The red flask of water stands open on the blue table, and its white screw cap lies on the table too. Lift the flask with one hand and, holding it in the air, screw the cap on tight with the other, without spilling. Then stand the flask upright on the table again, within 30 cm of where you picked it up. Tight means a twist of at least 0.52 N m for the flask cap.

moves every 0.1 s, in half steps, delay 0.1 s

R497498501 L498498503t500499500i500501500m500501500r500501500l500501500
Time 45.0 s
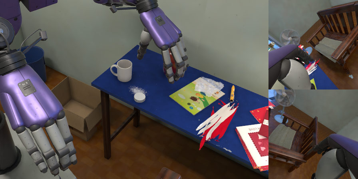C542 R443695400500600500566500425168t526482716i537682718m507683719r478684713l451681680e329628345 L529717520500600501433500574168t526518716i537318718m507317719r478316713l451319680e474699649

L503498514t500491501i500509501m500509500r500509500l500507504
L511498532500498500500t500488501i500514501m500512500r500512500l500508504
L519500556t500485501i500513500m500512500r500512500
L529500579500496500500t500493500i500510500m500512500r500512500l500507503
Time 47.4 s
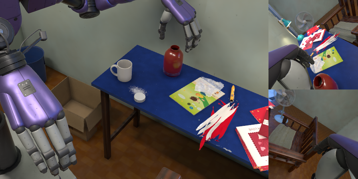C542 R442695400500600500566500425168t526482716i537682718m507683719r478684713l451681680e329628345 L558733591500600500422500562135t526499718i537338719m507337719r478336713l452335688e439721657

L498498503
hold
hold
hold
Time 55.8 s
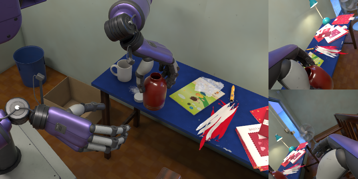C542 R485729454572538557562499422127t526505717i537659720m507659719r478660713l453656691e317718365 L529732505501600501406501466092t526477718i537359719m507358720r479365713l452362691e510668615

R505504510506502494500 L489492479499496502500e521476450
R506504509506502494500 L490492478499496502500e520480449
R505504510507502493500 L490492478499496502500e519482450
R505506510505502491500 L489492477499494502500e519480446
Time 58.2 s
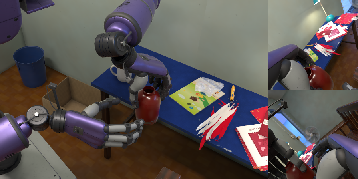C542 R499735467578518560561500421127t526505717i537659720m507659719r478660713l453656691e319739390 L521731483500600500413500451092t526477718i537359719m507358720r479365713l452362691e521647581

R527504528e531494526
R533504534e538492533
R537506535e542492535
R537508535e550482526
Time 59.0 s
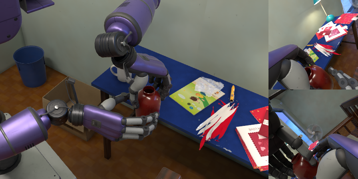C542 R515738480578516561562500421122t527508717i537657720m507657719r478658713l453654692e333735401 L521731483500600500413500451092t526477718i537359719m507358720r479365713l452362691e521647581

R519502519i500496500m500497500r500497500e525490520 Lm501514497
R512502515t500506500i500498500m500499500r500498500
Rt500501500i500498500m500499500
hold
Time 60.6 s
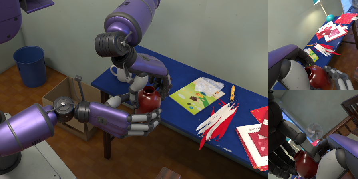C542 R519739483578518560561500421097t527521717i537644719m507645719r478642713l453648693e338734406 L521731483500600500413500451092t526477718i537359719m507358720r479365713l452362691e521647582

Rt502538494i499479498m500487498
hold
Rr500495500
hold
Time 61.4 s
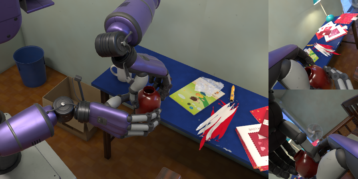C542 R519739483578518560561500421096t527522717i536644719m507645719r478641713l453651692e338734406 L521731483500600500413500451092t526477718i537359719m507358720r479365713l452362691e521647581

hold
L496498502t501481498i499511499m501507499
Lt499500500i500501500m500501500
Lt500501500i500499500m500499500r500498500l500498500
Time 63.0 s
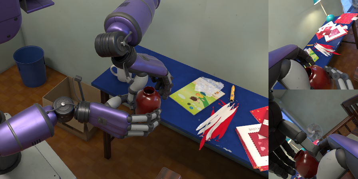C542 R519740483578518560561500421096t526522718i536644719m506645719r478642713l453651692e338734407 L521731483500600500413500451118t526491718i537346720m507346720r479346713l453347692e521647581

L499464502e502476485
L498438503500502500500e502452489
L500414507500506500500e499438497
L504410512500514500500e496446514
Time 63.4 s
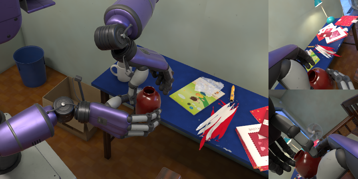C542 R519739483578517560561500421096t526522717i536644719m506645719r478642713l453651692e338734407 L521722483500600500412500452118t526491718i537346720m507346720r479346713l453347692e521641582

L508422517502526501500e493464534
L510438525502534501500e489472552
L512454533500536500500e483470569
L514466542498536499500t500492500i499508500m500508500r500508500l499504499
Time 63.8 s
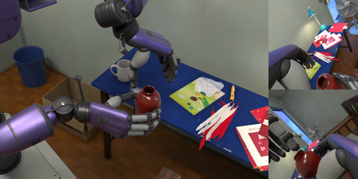C542 R519740483578518560561500421096t526522717i536644719m506645719r478642713l453651692e338734407 L523706487500600501404500471118t526491718i537346720m507346720r479345713l453347692e519631593

L516472547497536501500t500488500i500511500m500512500r500512500l499507499
L512488557497534501500t500489500i500511500m500512500r500512500l499508499
L513500562498534499500t500490500i500512500m500512500r500512500l499509499
L509514569498534499500t500490500i500512500m500506500r500510500l500504500
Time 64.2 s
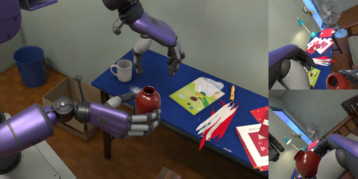C542 R519740483578518560561500421096t526522717i536644719m506645719r478642713l453651692e338734407 L527702498500600501400500500094t526479718i537358720m507359720r479358713l452355691e511632617

L504524573498532499500t500491500i500505500m500506500r500505500l500505500
L499536574498532499500t500498500i500503500m500504500r500503500l500504500
L493546573497530501500t500497500
L488556573497530501500t500496499i500504499m500502499
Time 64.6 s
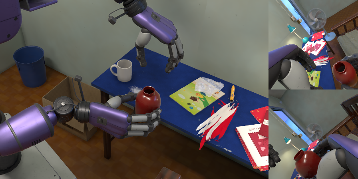C542 R519740483578518560561500421096t526522717i536644719m506645719r478642713l453651692e338734407 L528709512500600501404500527077t526471718i537367720m507367720r479366713l452363691e497642643

L481566573496530500500t500500499i500501500e415540584
L476576570496530500500t500499500e414536579
L470582564497530501500e422528562
L467586557498528499500t500499501
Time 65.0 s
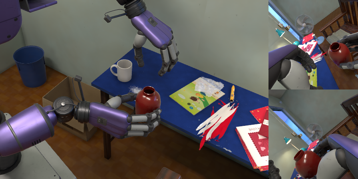C542 R519740483578518560561500421096t526522717i536644719m506645719r478642713l453652692e338734406 L524724527500600501414499550074t526468717i537368720m508368719r479367713l452363691e475651665

L468588548498526499500
L466594545497526501500
L468596537497524501500e478494512
L469594531499520502500e499496502
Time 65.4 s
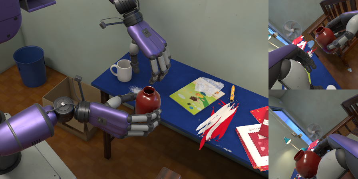C542 R519740483578518560561500421096t526522717i536644719m506645719r478642713l453652692e338734407 L518744536500600501427500569073t526468718i537368720m507368719r479367713l452363691e458653677

L476582520499512502500e516500493
L484566514497506501500
L488550509
L491536506
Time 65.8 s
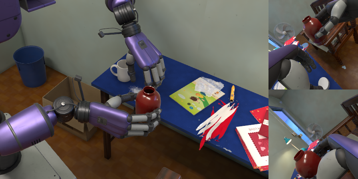C542 R519739483578518560561500421096t526522717i536644719m506645719r478642713l453652692e338734407 L513760539500600500434500576073t527468718i537368720m507368719r479367713l452363691e454652679

Rt504539494r500495500 L495516504
hold
hold
hold
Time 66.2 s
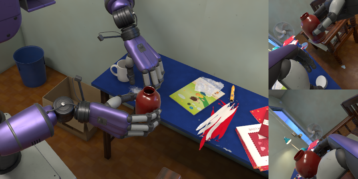C542 R519739483578518560561500421096t526522718i536644719m506645719r478642713l453652692e338734407 L513764539500600500434500575073t527468718i537368720m507368719r479367713l452363691e455653679

hold
hold
L499500502
hold
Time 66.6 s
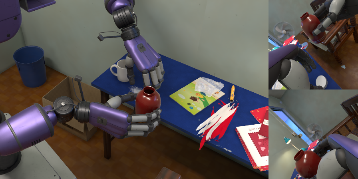C542 R519739483578518560561500421096t526522718i536644719m506645719r477642713l453652692e338734407 L513764539500600500434500575073t527468718i537368720m507368719r479367713l452363691e455653679

hold
hold
L499506502t500498500i500502500m500501501r499502500l500502500
L498518503t500497499m499500500r499503500l500503500
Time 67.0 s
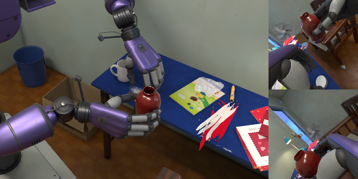C542 R519739483578518560561500421096t526522718i536644719m506645719r477642713l453652692e338734407 L513764539500600500434500575073t527468718i537368720m507368719r479367713l452363691e455652679

L498532503t500490498i500505499m500502499r500503500l500503500
L496540502t500497500i500502500m500501500
L499540502t500493499i500504499m500503500e558488467
L499534502t500504501i500499501m500501501e561482462
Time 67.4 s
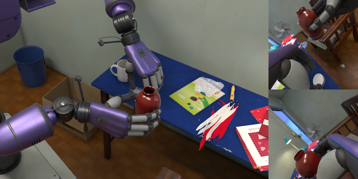C542 R519739483578518560561500421096t526522718i536644719m506645719r477642713l453652692e338734407 L513772539500600500434500575064t527461717i537372719m507370719r478370713l452367691e458653677

L496528502i500499500e553486467
L496520502e550488468
L496514502e544492471
L499512502t500501500e541498471
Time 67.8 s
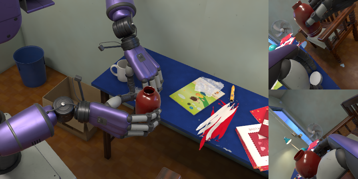C542 R519739483578518560561500421096t526522718i536644719m506645719r477642713l453652692e338734406 L513778539500600500434500575067t527464718i537372719m507371720r478370713l452367691e464649674

Le536498475
hold
hold
hold
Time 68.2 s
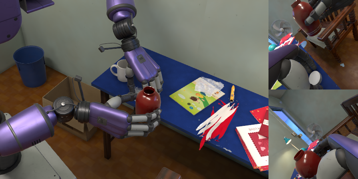C542 R519740483578518560561500421096t526522718i536644719m506645719r477642713l453652692e338734407 L513779539500600500434500575067t526465718i537372719m507371720r478370713l452367691e465648673

L500498500t500495500i500504500m500506500r500505500l500505500
hold
Lt500495500i500504500m500506500r500505500l500505500
L499496502t500496500i500504500m500506500r500505500l500505500
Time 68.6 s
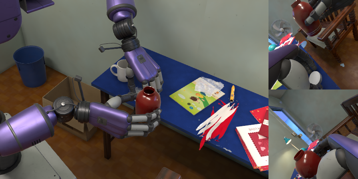C542 R519740483578518560561500421096t526522718i536644719m506645719r477642713l453652692e338734407 L513779539500600500434500575058t527461718i537375719m507376720r478375713l452371691e466648673

Lt500496500i500504500m500506500r500505500l500505500
Rt502538494r501494499 L499498502t500496500i500504500m500506500r500505500l500505500
Lt499501500i500504500m500501499r500505500l500505500
Li500504500r500505500l500505500
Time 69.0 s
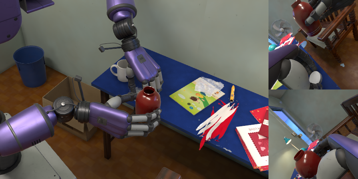C542 R519739483578518560561500421096t526522717i536644719m506645719r478641713l453652692e338734407 L513779539500600500434500575051t527458718i537380719m507382720r478381713l452377691e466648673

Li500504500r500505500l500505500
L499496502t500492499i500501500m500502500r500502500l500503500
L499484502t502477495i500507498m500506499l500501500
L497468501t503465491i499514496m500509497
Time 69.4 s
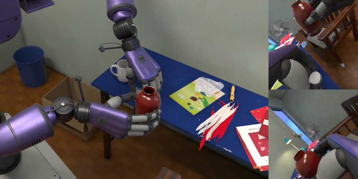C542 R519740483578518560561500421096t526522717i536644719m506645719r478641713l453652692e338734407 L514778539500600500434500575050t526458718i537382719m507381719r478386713l452383691e466648673

L500450500t503464490i499519495m500511496
L503434499i499521494m501514495r500501500l500501500
L505418496e504492498
L507404493e505496496
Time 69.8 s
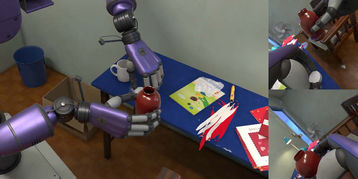C542 R519739483578517560561500421096t526522717i536644719m506645719r478641713l453652692e338734407 L514767539500600499434501575046t527454717i537382719m507381719r478387713l452383691e462645675

L511398490e512496491
L511400486e524498484
Re504494498 L514402481e537500478
L516402474e549504469
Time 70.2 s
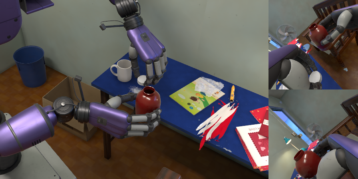C542 R519740483578518560561500421096t526522717i536644719m506645719r478641713l453652692e338735406 L516745536500600500434500575046t527454717i537382719m507381719r478387713l452384691e457644678

L517400468e561504462
L516408463
L522412453
L521416443
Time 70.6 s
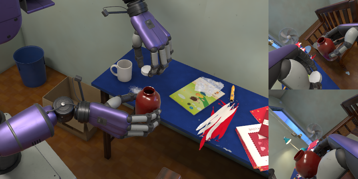C542 R519740483578518560561500421096t526522717i536644719m506645719r478642713l453652692e338734406 L521725529500600500434500575046t527454717i537382719m507381719r478387713l452384691e461644676

L521428431
L522440422
L521456412
L519468408
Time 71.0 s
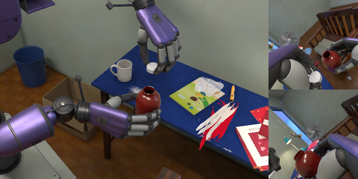C542 R519740483578518560561500421096t526522717i536644719m506645719r478642713l453652692e338734406 L526711513499600500434499575046t527454717i537382719m507381719r478387713l452384691e477644664

L513484414
L511496429
L508500449
L503502464
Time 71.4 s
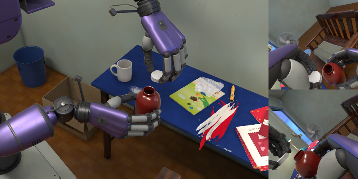C542 R519740483578518560561500421096t526522717i536644719m506645719r478642713l453652692e338734406 L529709496498600501434498575046t527454717i537382719m507381719r478387713l452384691e494643647

L499500483
hold
L498498503
hold
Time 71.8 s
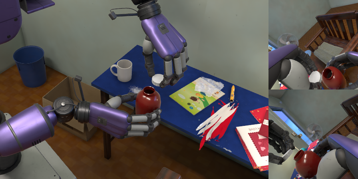C542 R519739483578518560561500421096t526522717i536644719m506645719r478642713l453652692e338734406 L529709492500600501434499575046t527454717i537382719m507381719r478387713l452384691e498643642

hold
L494498499492500505500
L488498493487500510500
L481500488482500517500
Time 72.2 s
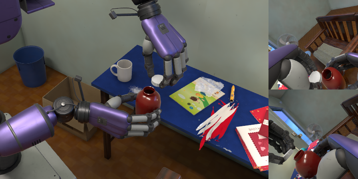C542 R519740483578518560561500421096t526522717i536644719m506645719r478642713l453652692e338734406 L528709491497600497434500575046t527454717i537382719m507381719r478387713l452384691e496643644

L477504484480500521500
L477508484480498518500
L480512487482498515500
L480510490488498509500
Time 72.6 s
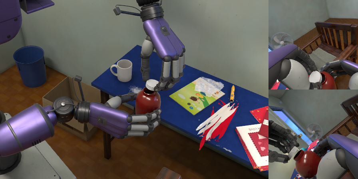C542 R519740483578518560561500421096t526522717i536644719m506645719r478642713l453652692e338734406 L523711487484597484434501575046t527454717i537382719m507381719r478387713l452384691e493643648

L486506492493498503500
L490502494
L490502496
L492502498503500495500
